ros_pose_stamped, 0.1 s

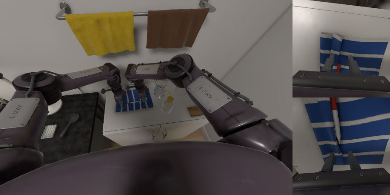R 532 -34 389, -11 -15 -98, 99 3 -12, 37. L 524 141 389, -11 0 -99, 99 7 -11, 37. Base. Camera 127 -7 1040, 53 -6 -84, -11 -99 0
right_pose: {position: {x: 0.5321, y: -0.0336, z: 0.3892}, orientation: {x: 0.689, y: 0.719, z: -0.094, w: 0.011}}
right_gripper: {position: 0.0365}
left_pose: {position: {x: 0.5236, y: 0.1409, z: 0.3889}, orientation: {x: -0.681, y: -0.730, z: 0.038, w: 0.043}}
left_gripper: {position: 0.0366}
base: {forward: 0.0000, left: 0.0000, turn_left: 0.000}

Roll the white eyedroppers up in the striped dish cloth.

right_pose: {position: {x: 0.5384, y: -0.0341, z: 0.3912}, orientation: {x: 0.691, y: 0.718, z: -0.082, w: 0.025}}
left_pose: {position: {x: 0.5299, y: 0.1414, z: 0.3911}, orientation: {x: -0.682, y: -0.731, z: 0.026, w: 0.026}}
base: {forward: -0.0001, left: 0.0000, turn_left: 0.000}
